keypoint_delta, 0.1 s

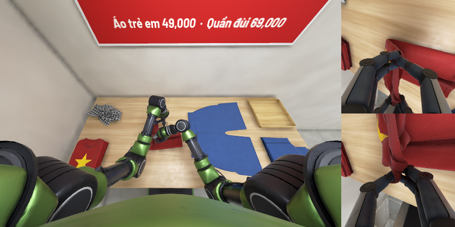R -89 752 264, -41 91 -5, 90 41 12, 0, tips 0 -8 145, 12 4 147, -12 2 147. L -107 746 401, -41 91 -5, 90 41 13, 0, tips 0 5 141, 12 -6 145, -12 -5 144. Base. Head 0 57. Camera 1678, 0 84 54, 100 1 0

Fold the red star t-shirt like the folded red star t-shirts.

R497499499500501500501501500t500531479i500475485m500474484 L497500499500500500500500500t500479487i500518491m500517491 B503480500
